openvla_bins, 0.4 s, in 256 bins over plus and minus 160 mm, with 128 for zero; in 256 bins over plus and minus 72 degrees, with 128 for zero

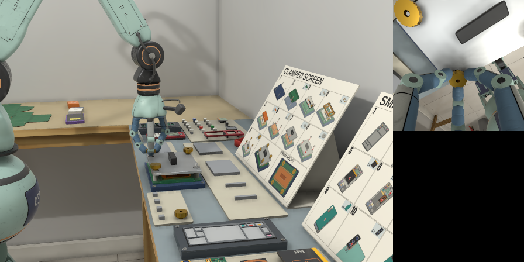R -124 48 1288, 1 97 24, -78 15 -60, 20, tips 0 -19 146, 15 9 146, -16 8 146. Base. Camera 410, -1 -97 -24

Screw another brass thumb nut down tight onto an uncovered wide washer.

128 128 128 128 104 122 45 128 116 133 140 137 134 115 137 135 128 128 128
